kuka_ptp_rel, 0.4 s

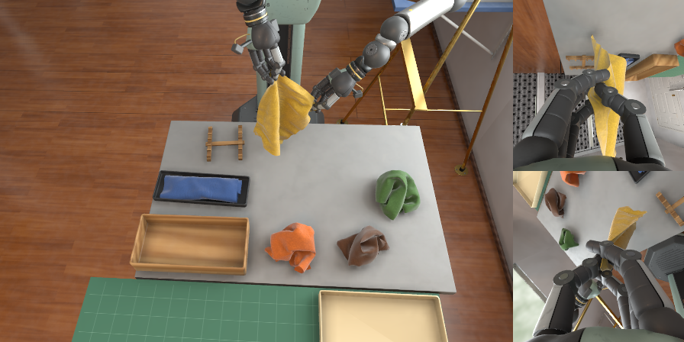R joints 141 19 -115 88 -58 35 -61, 603 -12 1142, 33 30 -90, -56 -71 -44, 0, tips 0 2 142, 23 -7 143, 0 14 150, -23 -8 143. L joints 101 62 -94 116 -44 18 -19, 548 114 965, 24 -71 -66, 97 19 15, 0, tips 0 3 145, 23 6 143, 0 -11 150, -23 8 143. Torso joints 607. Base. Camera 1381 -3 1870, -54 -5 -84, -4 100 -4

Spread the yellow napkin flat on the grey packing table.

R: PTP_REL {A1 -1.63, A2 6.34, A3 3.72, A4 7.09, A5 -1.52, A6 -2.68, A7 12.73}
L: PTP_REL {A1 5.52, A2 1.96, A3 1.19, A4 1.83, A5 -8.08, A6 1.77, A7 -2.47}
